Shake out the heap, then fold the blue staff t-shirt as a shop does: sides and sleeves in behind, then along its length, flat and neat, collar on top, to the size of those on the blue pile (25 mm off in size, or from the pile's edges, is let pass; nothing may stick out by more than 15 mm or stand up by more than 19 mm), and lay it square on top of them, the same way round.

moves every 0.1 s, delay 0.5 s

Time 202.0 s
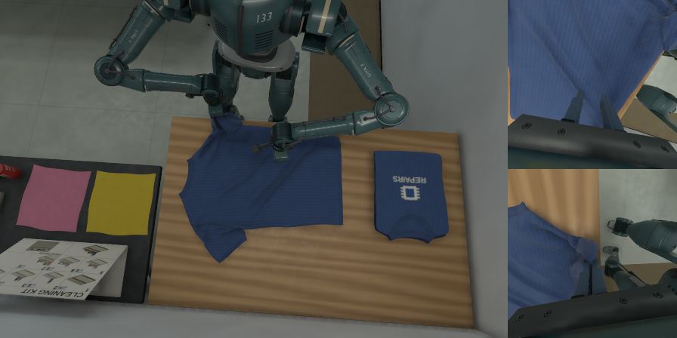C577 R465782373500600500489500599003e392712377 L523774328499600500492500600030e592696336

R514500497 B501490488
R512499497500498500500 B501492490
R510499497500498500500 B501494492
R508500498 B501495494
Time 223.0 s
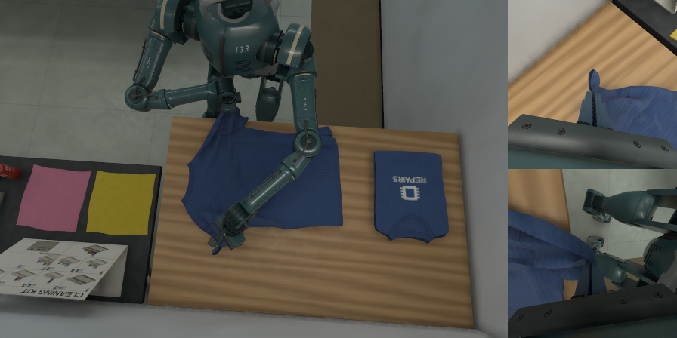C577 R477798387504599514490487599003e401747371 L473778246472587460447520582003e541729321

R500504501 L501525490500489509500
R500510501 L500527494498494507500
R501516501 L499528497496498505500
R501517501 L499524499496499503500
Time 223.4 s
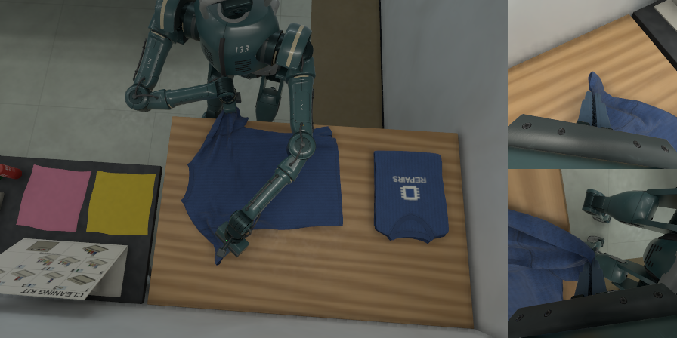C577 R477799387504599514490487599003e401747371 L473786237468582453427510568003e538734321

R501515501 L499519500497500502500
L499510500
R500502500 L499503500500500500500
R500500500
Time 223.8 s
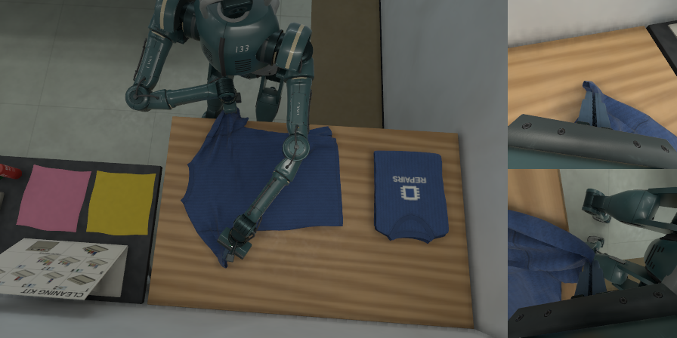C577 R478801388504599514490487599003e401748372 L474797232464577448417500556003e535741323

L500500500
L501500500500500500533
L500500500
hold
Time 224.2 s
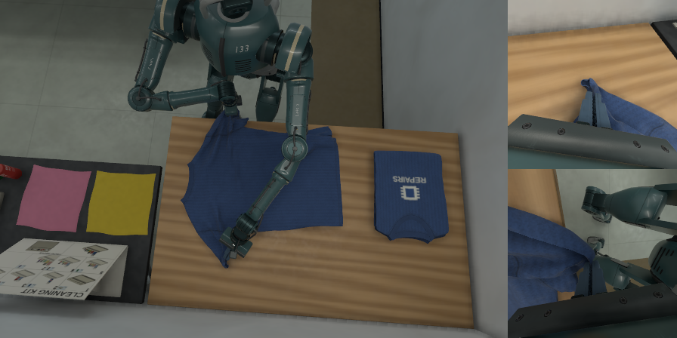C577 R478807388504599514490486599003e401751373 L473805232462574444417500556003e534746324

hold
hold
hold
hold
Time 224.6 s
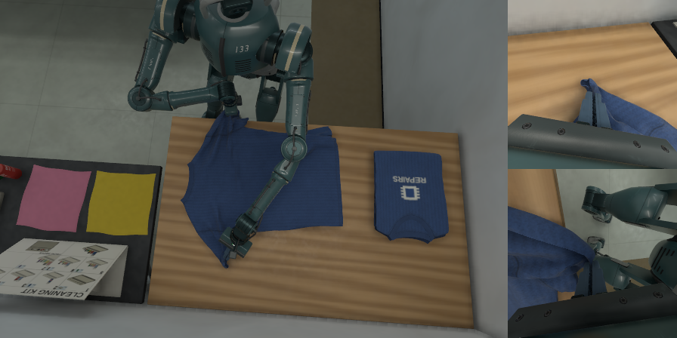C577 R478807388504599514490487599003e401751373 L473805232462574444417500556005e534746324

hold
hold
hold
L501492501501501499500
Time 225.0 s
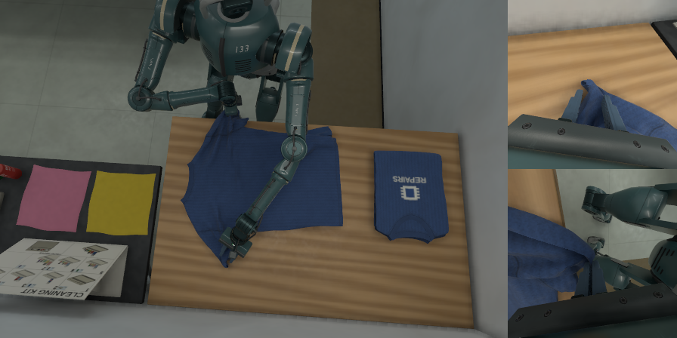C577 R478807388504599514490487599003e401751373 L473805232462574444417500556036e534746324

L502483502501502499500
L501478505502504499500
L497478510502506498500
L487483516502510499500
L479488522501512499500e507491499
L472493525501513499500
L470496525501513500500
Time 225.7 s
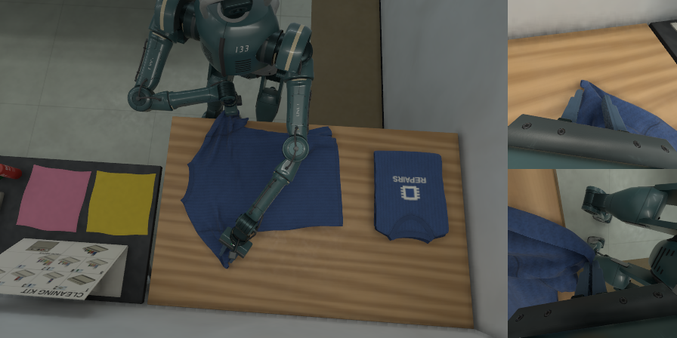C577 R478807388504599514490487599003e401751373 L474801232462575446418500557036e536744323

L470501524501511500500
L472505521501510499500
L472509519501509499500
L473512517500508500500
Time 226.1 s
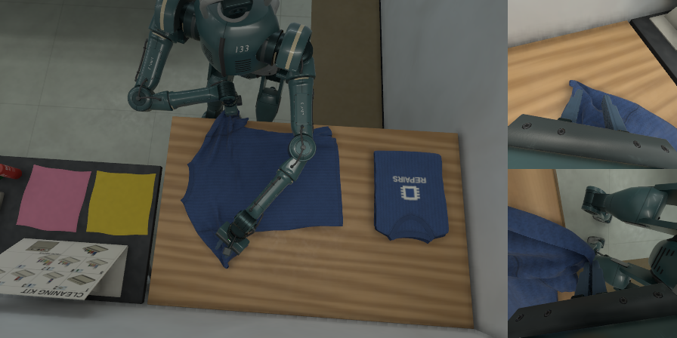C577 R478807388504599514490487599003e401751373 L470794238458577452425500566036e540740322

L478512514500507500500
L484509509500505500500
L492506504
L498502501500501500500
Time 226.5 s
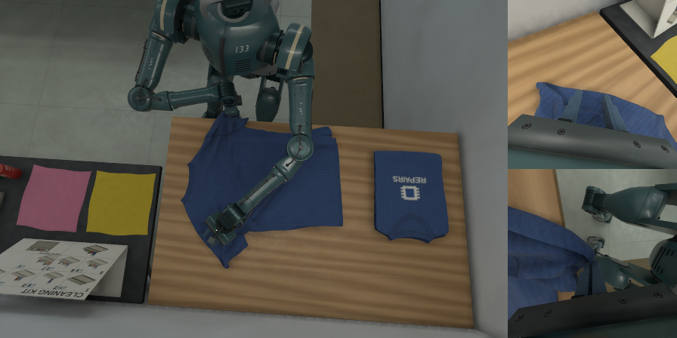C577 R478807388504599514490487599003e401751373 L458794249451578461438500578036e537741322

L500500500
hold
hold
L500504500
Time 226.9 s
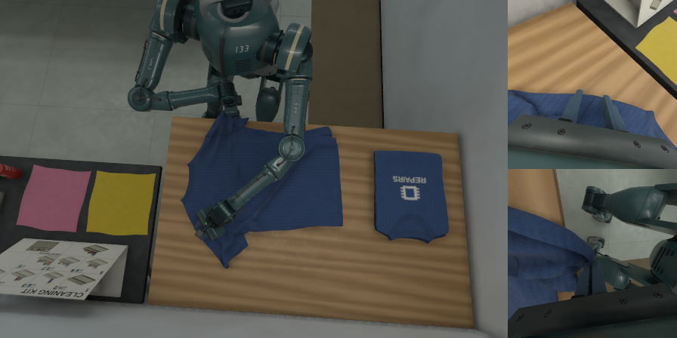C577 R478807388504599514490487599003e401751373 L446799256447578468448500585036e530744323

L501510501
L501516501501500500500
L501520501e494506502
L500518501500500499500
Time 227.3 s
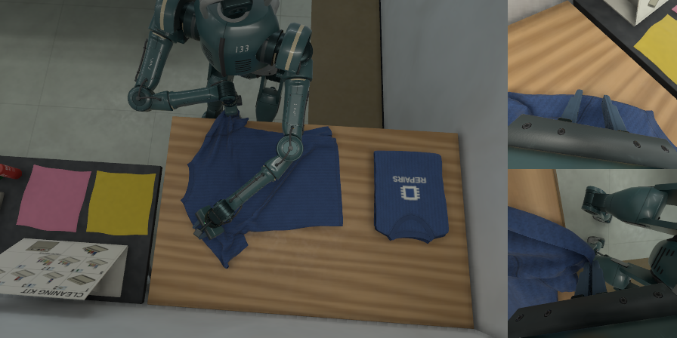C577 R478807388504599514490487599003e401751373 L446799256447578468449500586036e530744324

L501512500
L501506501
L501504501
hold
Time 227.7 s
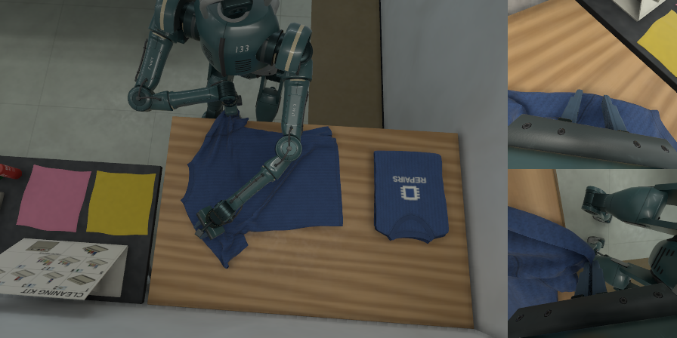C577 R478807388504599514490487599003e401751373 L446803256447579468449500586036e529746324

hold
L501504501501500500490
L501504501501500500490
L501504501501500499490
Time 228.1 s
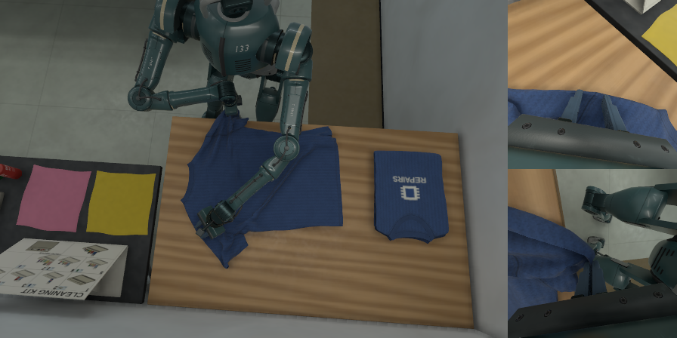C577 R478807388504599514490487599003e401751373 L446808256447579468449500586036e528748325

L501504501501500499490
L501504500501500499490
L501504500500500499491
L501504500500500499492
hold
L501504500501500500495
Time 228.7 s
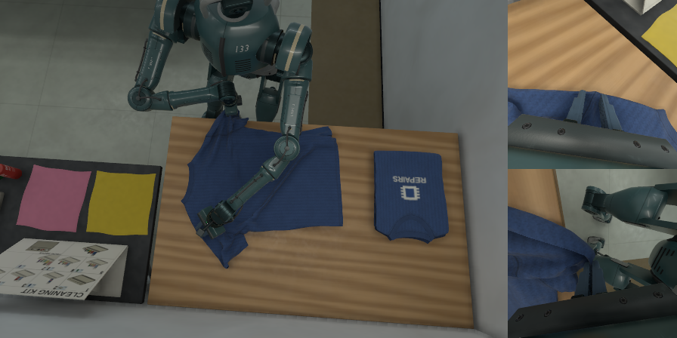C577 R478807388504599514490487599003e401751373 L446808256447578468448500586026e528748325

hold
hold
hold
hold
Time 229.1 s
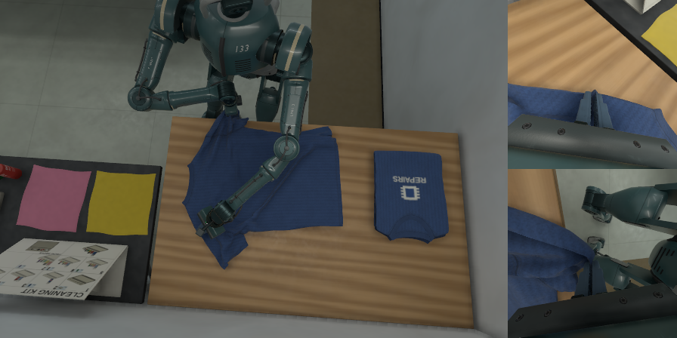C577 R478807388504599514490487599003e401751373 L446808256447579468449500586007e528748325

hold
L501499501500501498500
L501494502501502498500
L500486504501502498500
L499480506501504498500
L500479509501506497500
L500481513502509497500
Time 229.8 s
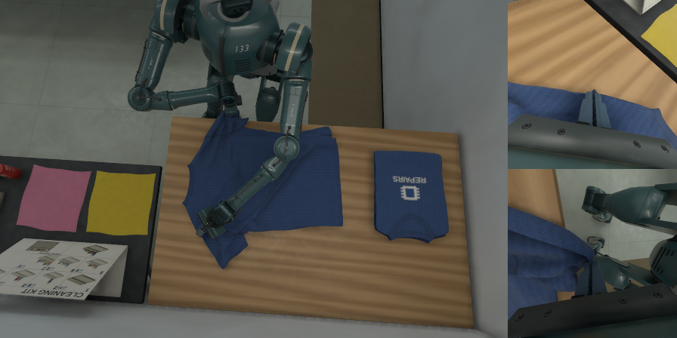C577 R478807388504599514490487599003e401751373 L446808257447578469449499586003e528748325

L500483516502510496500
L500485519502511496500
L500491521502511496500
L500498523502512496500
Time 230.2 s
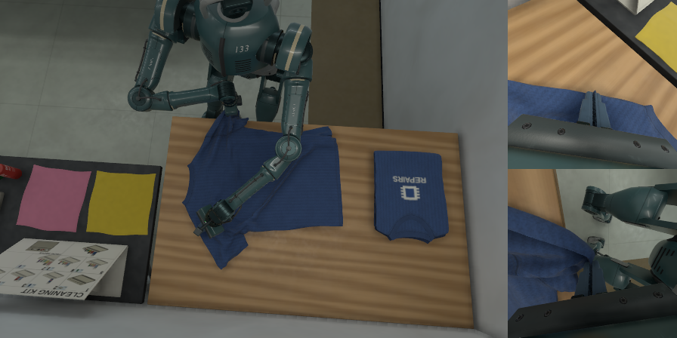C577 R478807388504599514490487599003e401751373 L446803258448581472452500588003e529745324

L500502524501512495500
L500503524501511495500
L500505522501510496500e502497499
L501508519501509497500
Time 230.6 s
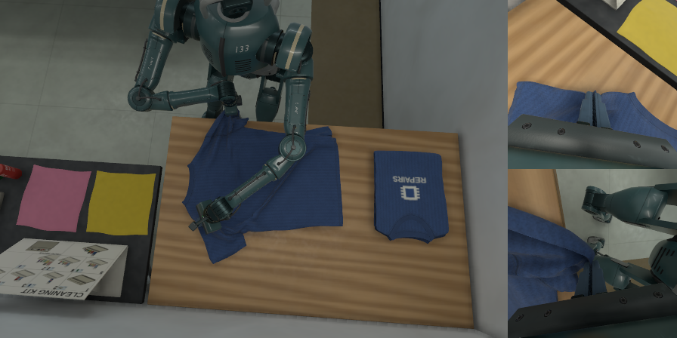C577 R478807388504599514490487599003e401751373 L446796264449584480463500593003e532741323

L501513516501508497500
L500518514501508497500
L500518511500506497500
L500514507500504498500
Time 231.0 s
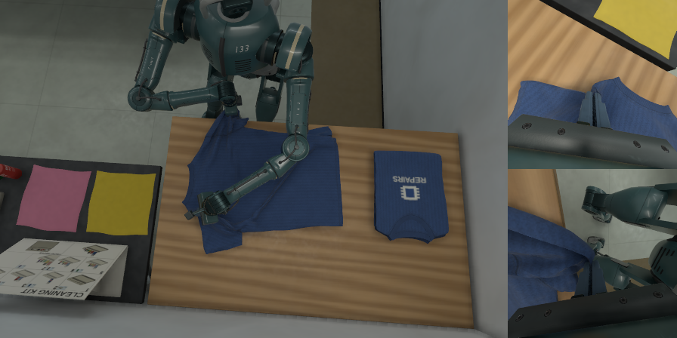C577 R478807388504599514490487599003e401751373 L446795275453588491482500598003e534740322

L500507504
L500502501
hold
hold
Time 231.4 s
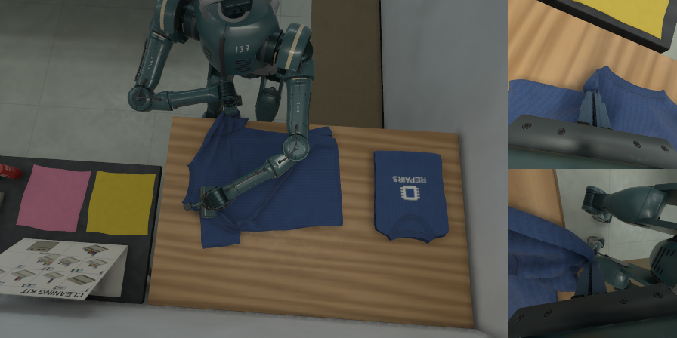C577 R478807388504599514490487599003e401751373 L447800283456590498495500600003e534741323

hold
hold
hold
hold
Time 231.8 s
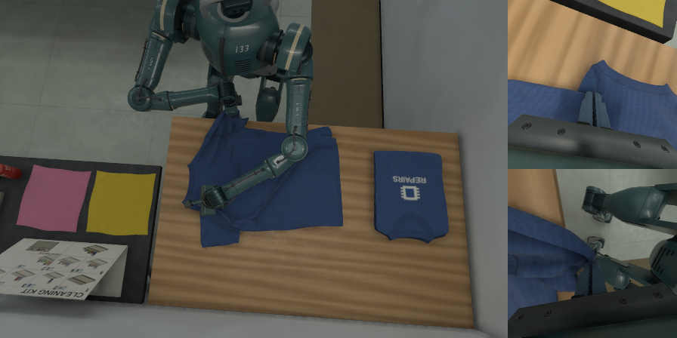C577 R478807388504599514490487599003e401751373 L447804285458591499498500600003e534743323

hold
L500499496500498501500
L499499490500496501500
L499498484500493502500
L499498481500491503500
L500499479499490504500
L499500478499489504500
L499501478499488504500
L499501478498488505500
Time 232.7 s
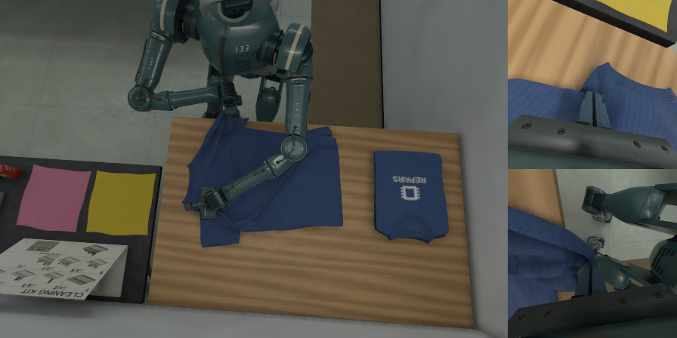C577 R478807388504599514490487599003e401751373 L446804282457590498494500600003e533743323

L499502478498488506500e498501501
L499503479498488506500
L499504479497488505500
L498506480497488505500
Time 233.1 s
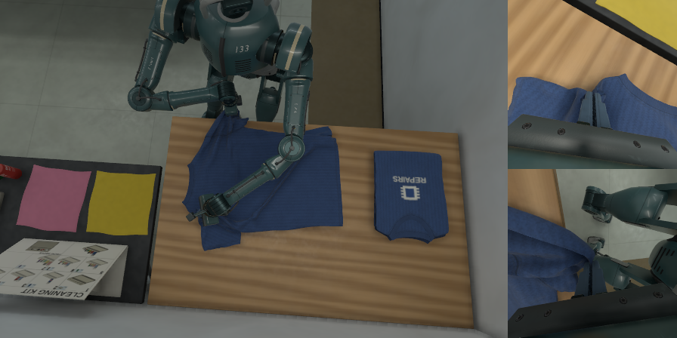C577 R478807388504599514490487599003e401751373 L446803272453588490478500598003e531744323

L499506484498490505500
L500505489499493503500
L500502494499496501500
hold
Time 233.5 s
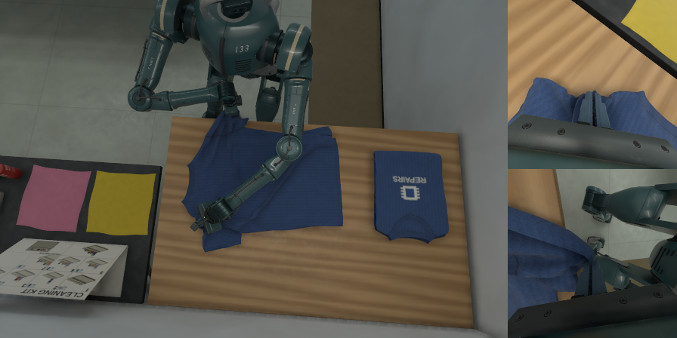C577 R478807388504599514490487599003e401751373 L445804264449584480463500593003e529745324

L500501499
hold
hold
hold
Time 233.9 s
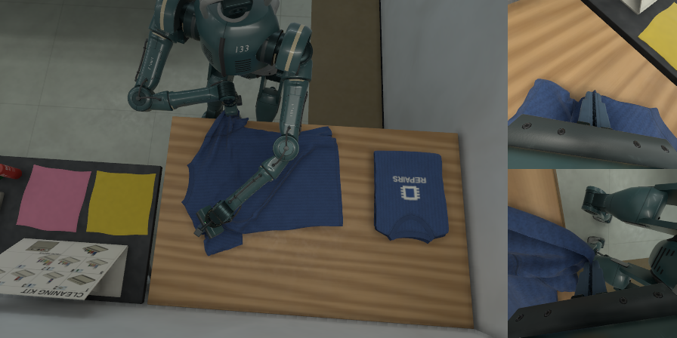C577 R478807388504599514490487599003e401751373 L445806257447579470450499587003e527747325

hold
L500500500500500500521
hold
hold
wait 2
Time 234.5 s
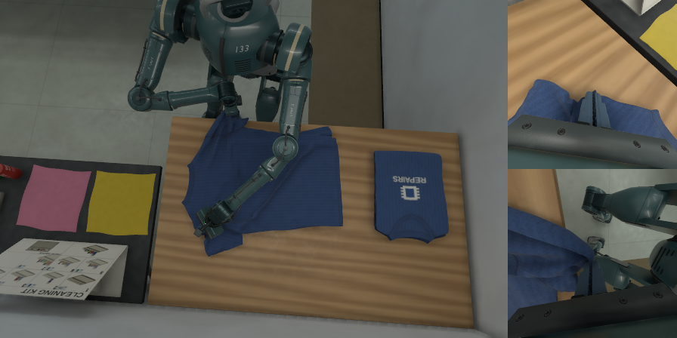C577 R478807388504599514490487599003e401751373 L445807257447579469449500586003e527747325

hold
hold
R500495499500500499500 L502490501500501500532
R500489497499501498500 L504479502501502499500
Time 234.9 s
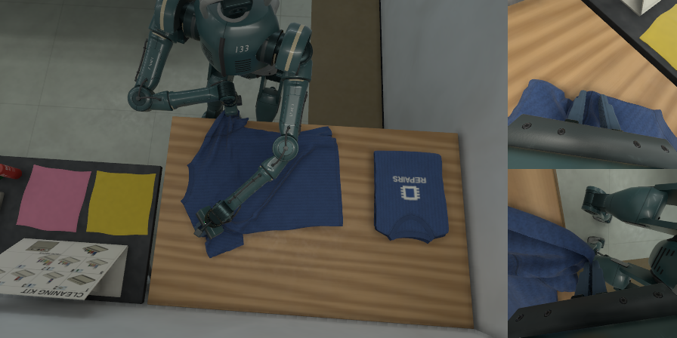C577 R478807388504599514490487599003e401751373 L445806257447579469449500586024e527747325

R499485495498502496500 L508471505501504499500
R499484494499502494500 L511470510502506499500
R499484493499502492500 L516471516503508499500e528483496
R499485491499502491500 L520475524504509498500
R498485490499502491500 L525478531505509498500
R498486490499502491500 L527479536505510499500
